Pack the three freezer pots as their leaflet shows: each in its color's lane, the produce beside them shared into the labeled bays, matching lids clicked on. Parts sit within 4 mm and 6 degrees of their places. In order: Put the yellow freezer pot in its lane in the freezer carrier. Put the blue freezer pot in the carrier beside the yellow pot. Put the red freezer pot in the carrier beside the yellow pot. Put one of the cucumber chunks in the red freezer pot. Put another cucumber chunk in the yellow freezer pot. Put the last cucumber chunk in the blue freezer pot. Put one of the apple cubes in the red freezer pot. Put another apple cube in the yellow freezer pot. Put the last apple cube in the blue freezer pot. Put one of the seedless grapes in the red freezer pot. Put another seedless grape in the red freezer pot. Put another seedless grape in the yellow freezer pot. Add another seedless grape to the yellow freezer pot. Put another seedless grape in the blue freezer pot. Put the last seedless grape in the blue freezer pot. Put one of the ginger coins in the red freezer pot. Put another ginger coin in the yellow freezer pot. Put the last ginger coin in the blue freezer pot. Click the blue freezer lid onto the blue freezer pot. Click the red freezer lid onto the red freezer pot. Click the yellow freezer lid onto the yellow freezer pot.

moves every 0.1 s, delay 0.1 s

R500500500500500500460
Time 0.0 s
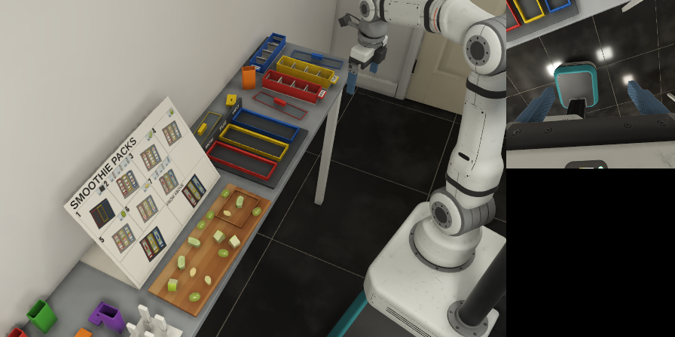C549 R578724522501600500564500577110e615636441

R493500499500500500460
R483500498500501501460
R468500497500504501460
R454500495500509500460
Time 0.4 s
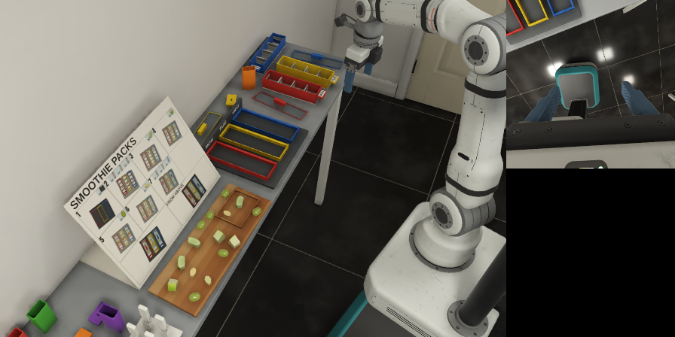C549 R573724521500600500565500576087e614636441

R445500494500512500460
R441500494500514500460
R442501494500515501460
R443503494500515501500
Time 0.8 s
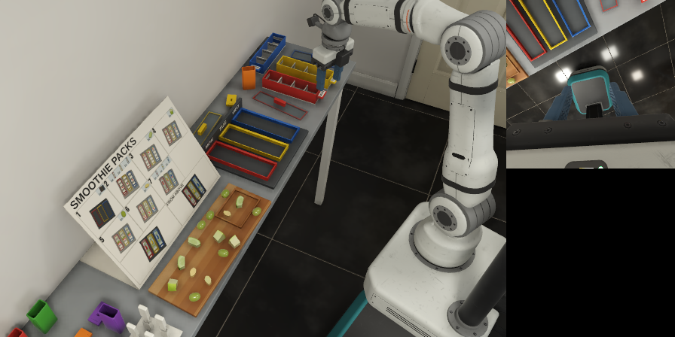C549 R551724519501600500577499564051e606638446

R446509495500515501500
R449516495499515501500
R454525496499515501500
R459530496500514500500
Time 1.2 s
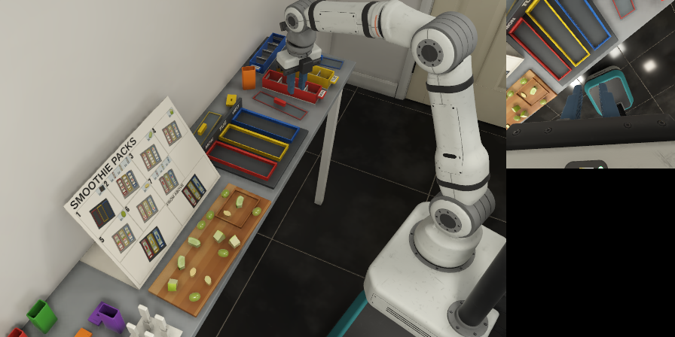C549 R530728516500600500589500546024e594643452

R466536497500514500500
R471541497500514501500
R477546498500513501500
R483548498500511500500
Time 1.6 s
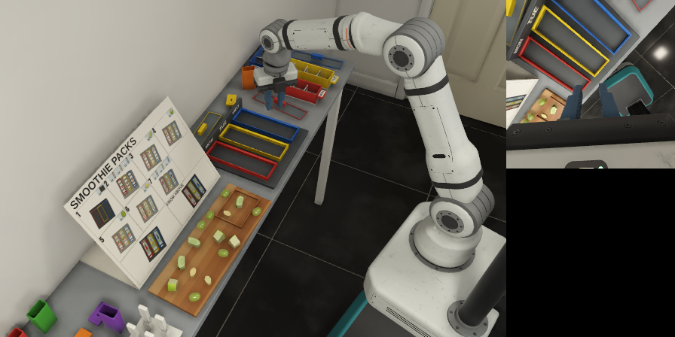C549 R516744515500600500596500527024e583650457

R490543499500508500500
R495533500
R498519500501502501500
R500508499
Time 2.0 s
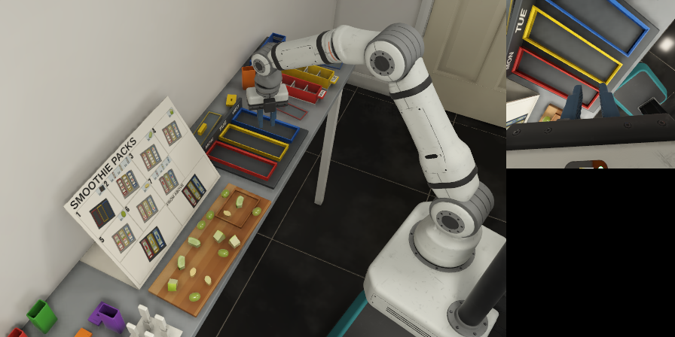C549 R512760515500600500598500518024e575656462

hold
hold
hold
hold
B499500498
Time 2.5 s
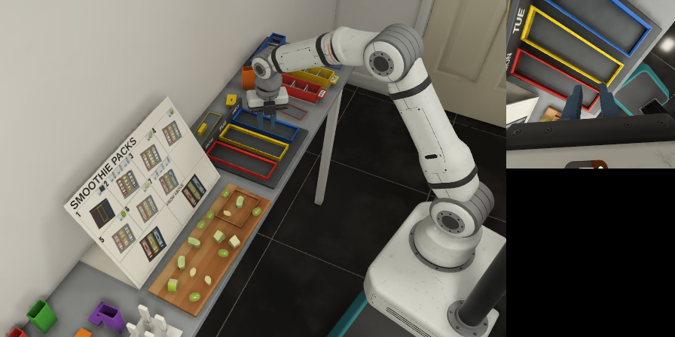C549 R512761514500600500598500517024e575656462

B492500489
B481500472
R502498500 B468501451
R503498500 B458501433
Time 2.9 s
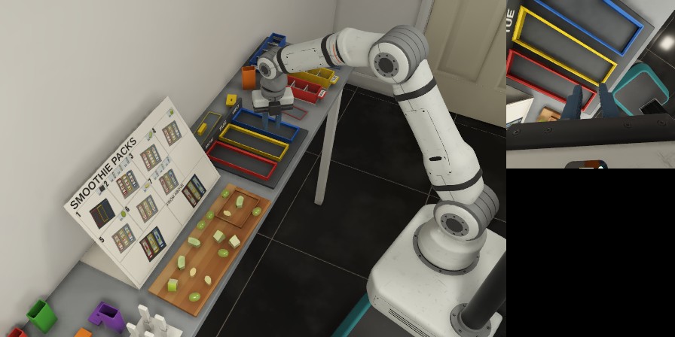C549 R518761515500600500599500514024e578656461

R502500501 B452501419
B452501410
B456500409
R500500501 B464499414
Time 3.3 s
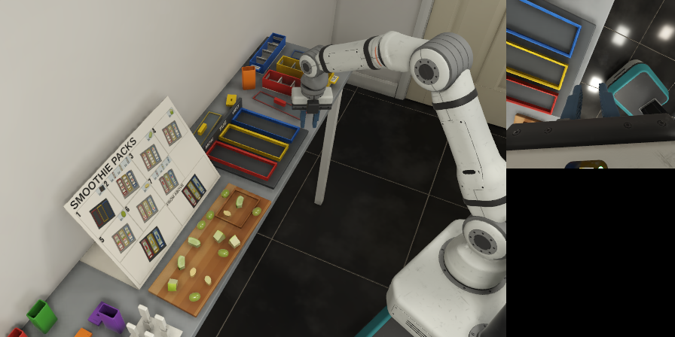C549 R547761516500600501600500501024e597656455

B475499426
R499501501 B489499444
R498501500 B501499462
B510500476
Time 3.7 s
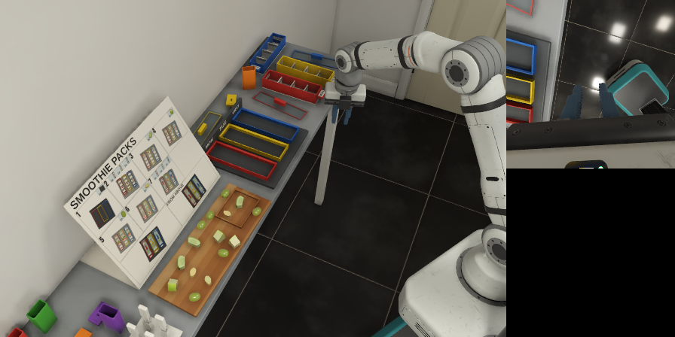C549 R568761521500600501599500489024e612656452

R498500499 B516500485
R498500499 B521500490
B526500492
B531499493
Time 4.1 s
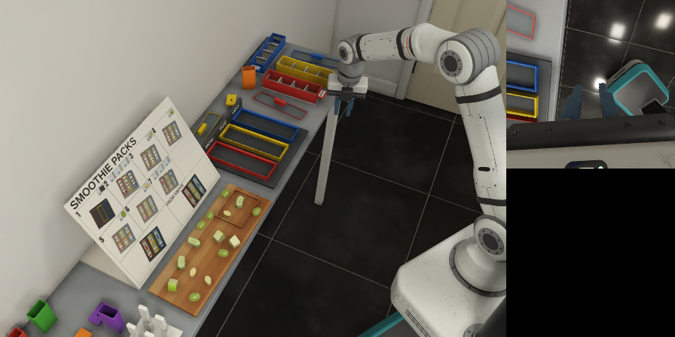C549 R570761531500600501599500484024e612656459

B536499494
B540499494
B545499494
B548499493
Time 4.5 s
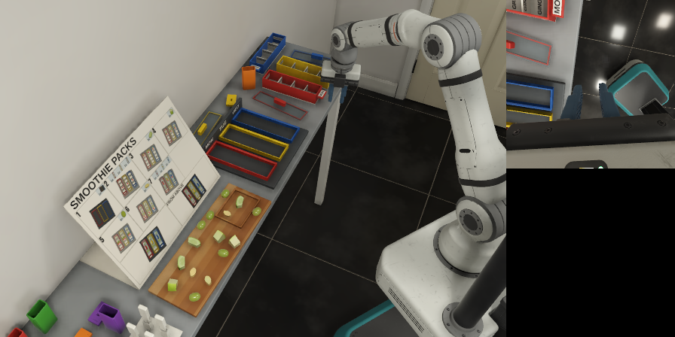C549 R566761546500600501598500481024e607656473

B550499491
B551499490
B553498489
B553498489
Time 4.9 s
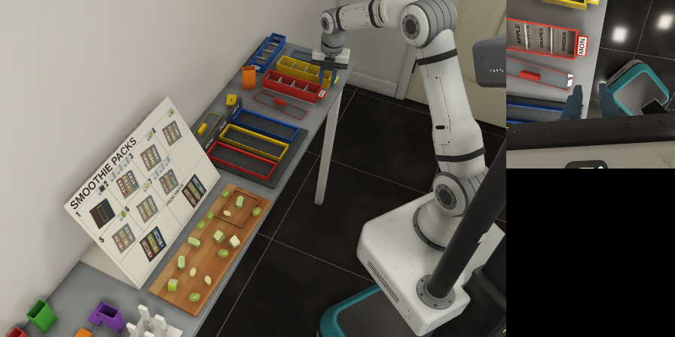C549 R561761567500600501598500478024e599656492

B552498490
B549497492
B547497493
B543497496
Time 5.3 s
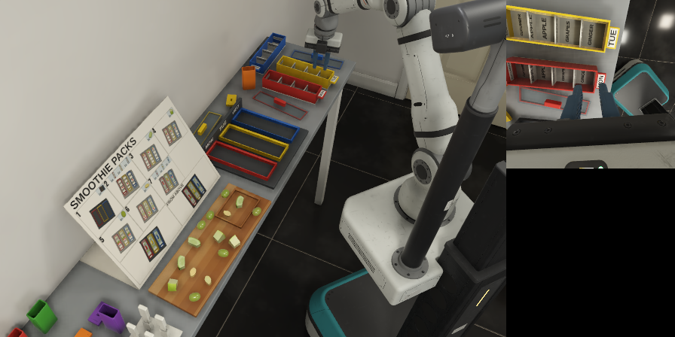C549 R558761588500600500596500473024e592656512

B539496499
B535496502
B531496506
B525495509
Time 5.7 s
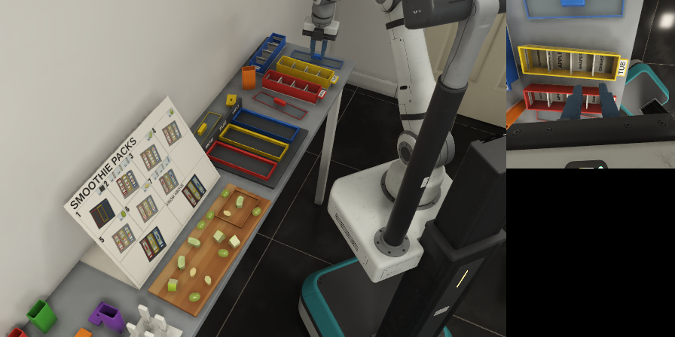C549 R557761604500600500595500470024e588656527

B519495510
B513495510
hold
hold
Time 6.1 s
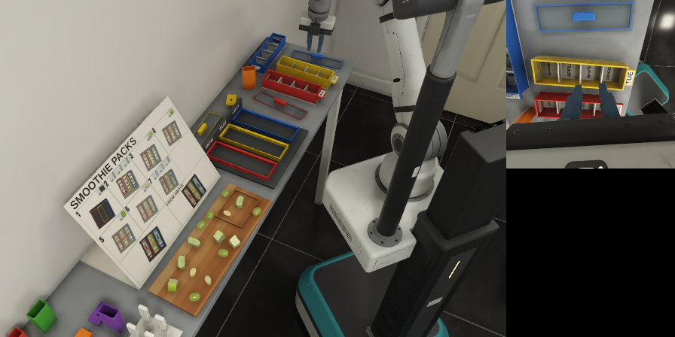C549 R555761611500600500595500469024e586656535

hold
hold
hold
R494502502500502500500 B500500500
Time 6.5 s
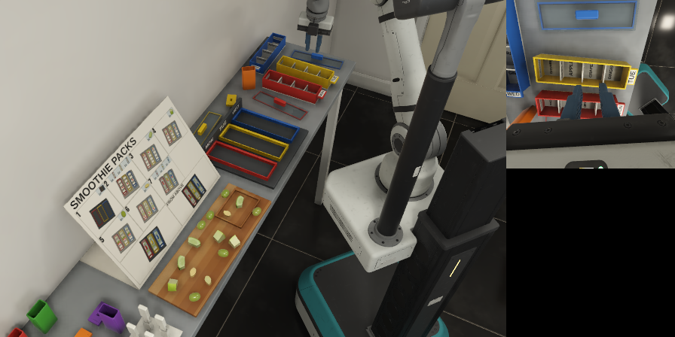C549 R553761610500600500596500470024e585656535

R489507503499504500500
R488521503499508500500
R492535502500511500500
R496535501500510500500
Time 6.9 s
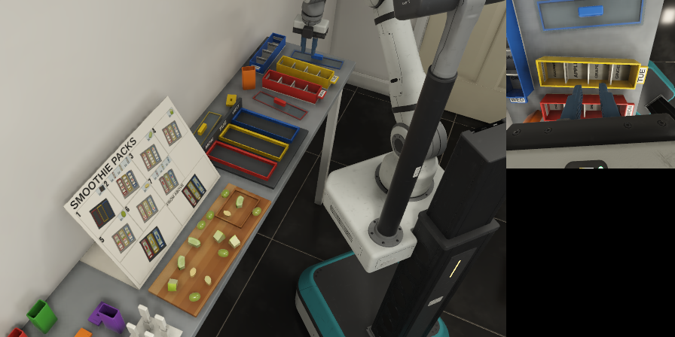C549 R550766611500600500593500463024e583659537

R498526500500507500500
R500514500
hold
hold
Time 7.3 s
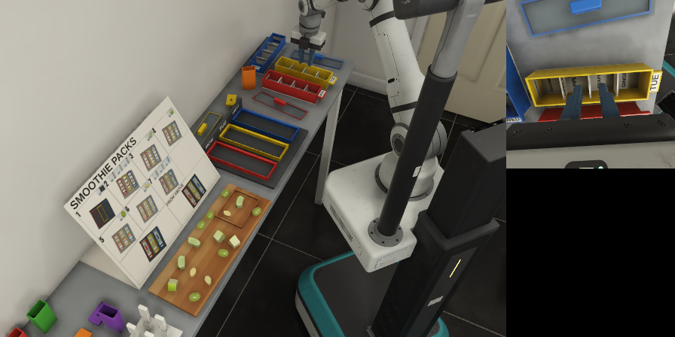C549 R549776611500600500589500455024e580664541

hold
R494500495500501500500
R488499490500502500500
R485499488
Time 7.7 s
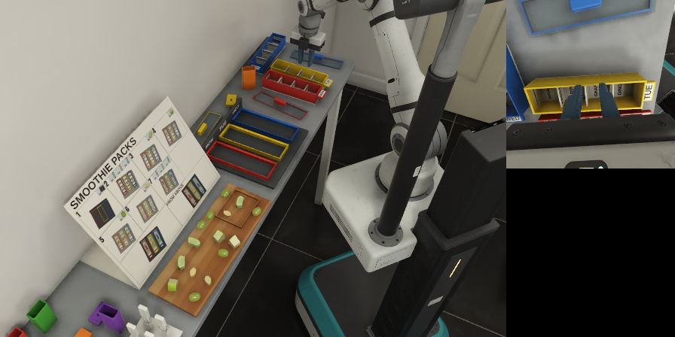C549 R548776610500600500589500455024e580663541

R488499490500501500500
R493500493
hold
hold
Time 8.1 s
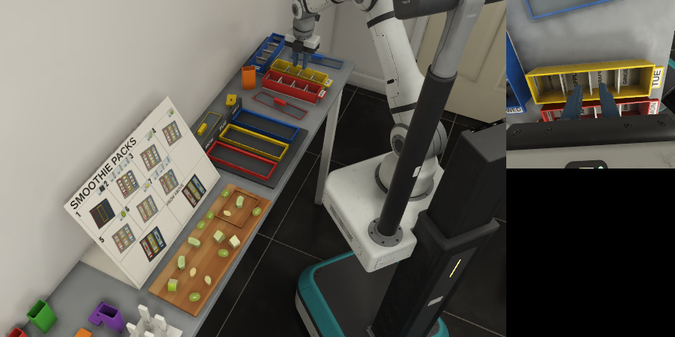C549 R543776606500600500588500453024e578662539

hold
R500505501
R500511501
R500520500
R500525500
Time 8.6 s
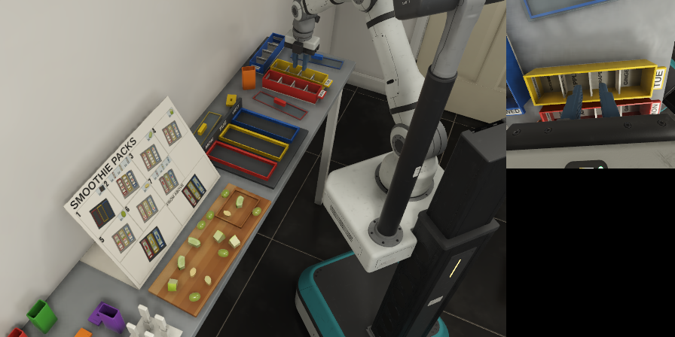C549 R543778607500600500588500453024e577663540

R500523500
R500516500500500500476
R500509500
R500504500
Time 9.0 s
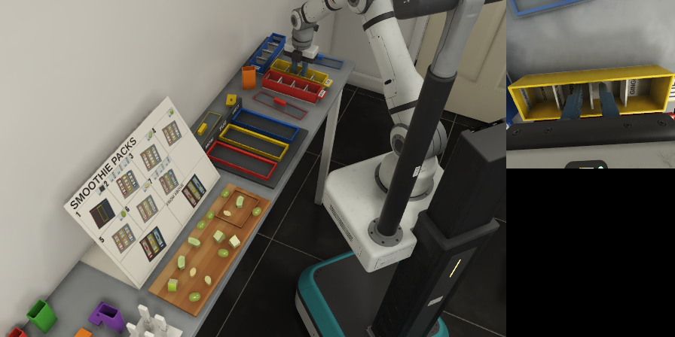C549 R543787607500600499588499453022e576667543

hold
hold
hold
hold
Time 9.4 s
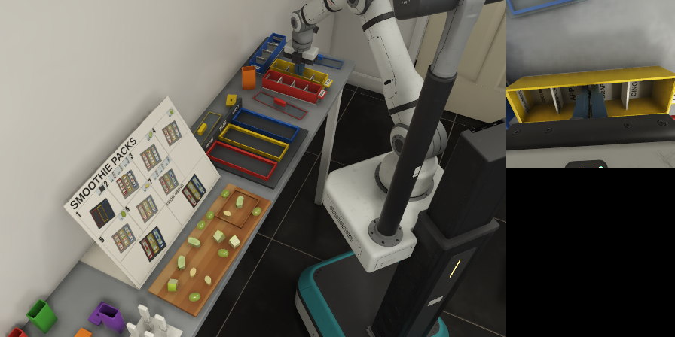C549 R543788607500600499588499453002e575668544

R500489499
R500477499
R500465499
R499460497
R495460490
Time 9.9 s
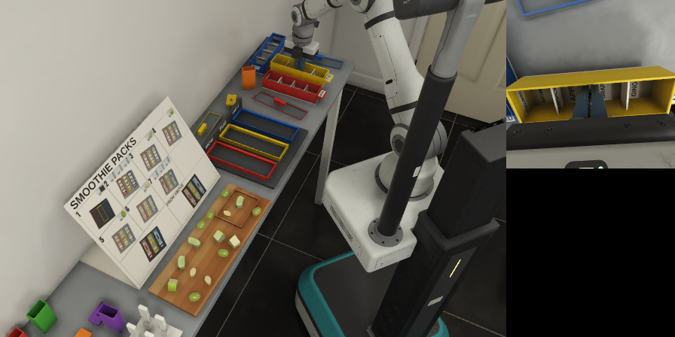C549 R543780606500600500588500453002e577664541

R490464480
R485470468500500500500
R480474460
R477480453
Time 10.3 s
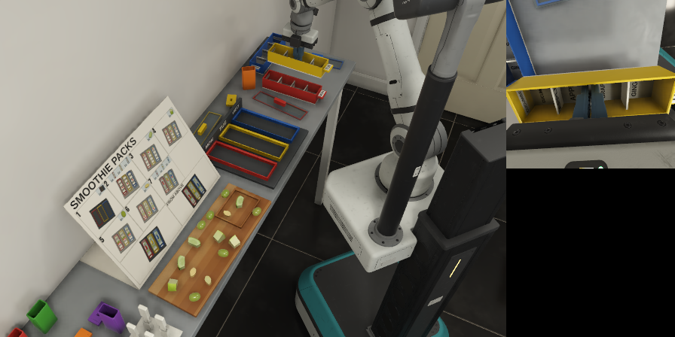C549 R540765599500600500588500453002e578656531

R475484450
R475488448500499500500
R474491448
R474495447
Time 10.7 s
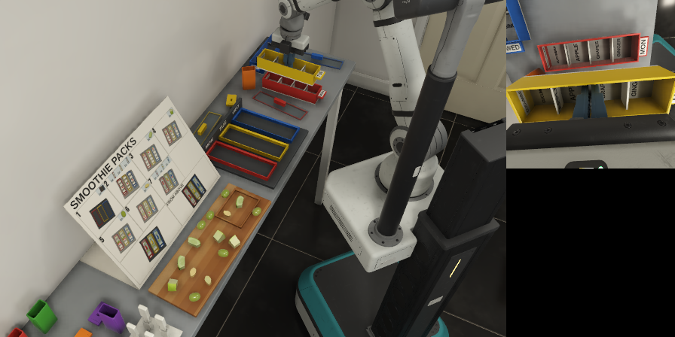C549 R530759579500600500589500454002e578648518

R474499447
R474503447
R474506447499499501500
R474510448
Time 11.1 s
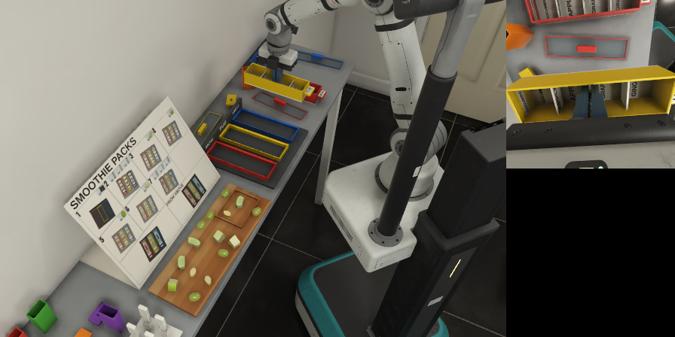C549 R520758558500600501589500454002e576645507

R475514450
R477520453
R478524457
R482529463
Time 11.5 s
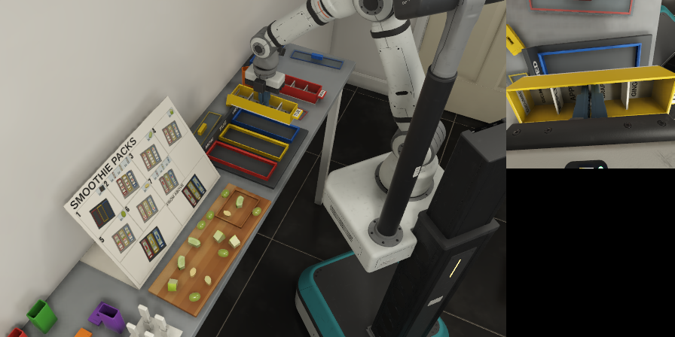C549 R509764537500600500589500455002e571645500

R485532470499499500500
R491530481
R495524491500500500500
R499514497
